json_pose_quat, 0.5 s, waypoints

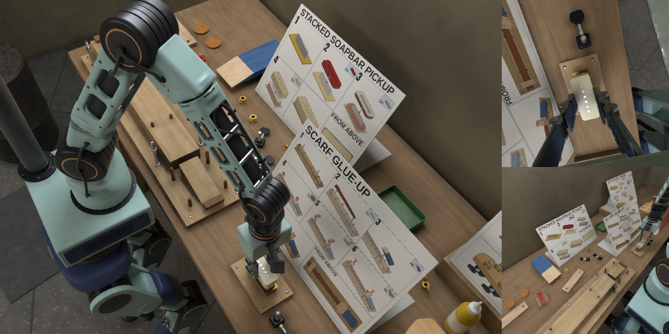R 255 -330 86, 1 0 -100, -100 0 -1, 33. Base. Camera -23 -699 1110, 32 49 -81, 85 -53 1
{"arm": {"position": [0.255, -0.330, 0.086], "rotation": [0.001, -0.707, 0.707, -0.003], "gripper": 0.033}, "base": [0.000, 0.000, 0.000]}

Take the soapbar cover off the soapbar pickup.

{"arm": {"position": [0.279, -0.243, 0.094], "rotation": [-0.002, -0.708, 0.706, -0.004], "gripper": 0.022}, "base": [0.000, -0.001, 0.000]}
